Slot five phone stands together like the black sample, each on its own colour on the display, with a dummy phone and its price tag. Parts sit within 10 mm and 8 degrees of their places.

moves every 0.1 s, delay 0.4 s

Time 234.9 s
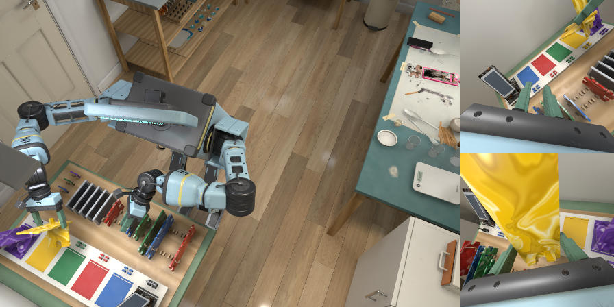C560 R333797349508577437401512501080e301766453 L401789346448567447472545585024e505744356

R473530482496515506500 L512516513513487496500
R478527475497514505500 L512516513513486496500
R484521477498511503500 L512515513513486496500
R492513485499506502500 L512515513513487496500e495501500
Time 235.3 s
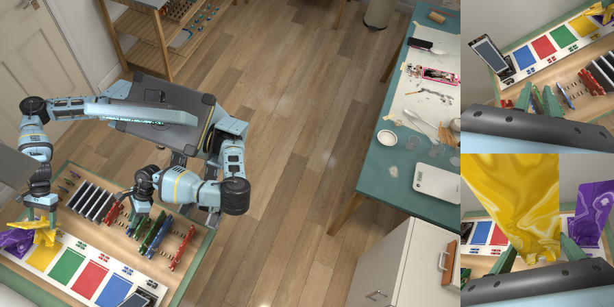C560 R317807353486571431403504524080e298770463 L407796352463579451456531584024e501743356

R497506492499503501500 L512515514512486496500
L512514515512486496500
L512514515513487496500
R500499500 L512515514513486496500
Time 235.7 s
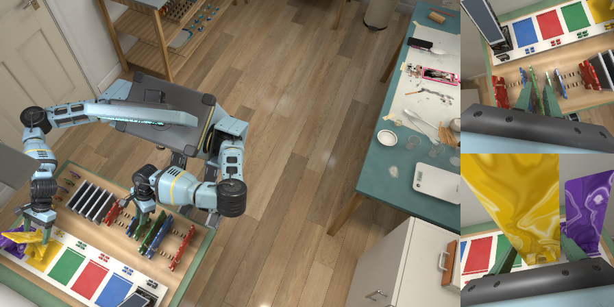C560 R309818344470567433409500541080e299775454 L412803358477589462440518578024e498744355

L511514514513486496500
L511514515513487496500
L511517514512487497500
R500499500500500501500 L510524512511488497500
